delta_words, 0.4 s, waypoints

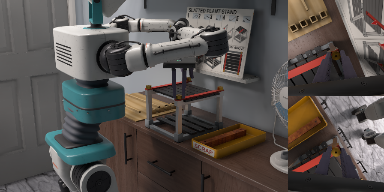R 138 433 1531, 0 100 0, -100 0 8, 25. L 211 429 1846, 14 99 9, 93 -16 33, 26. Base. Camera 642, -1 27 96, 100 2 0

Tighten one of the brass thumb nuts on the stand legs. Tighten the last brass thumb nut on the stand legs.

R near 1 cw 40 close 2 L down 1 tipaway 7 cw 47 tipleft 5 close 3 B500500500
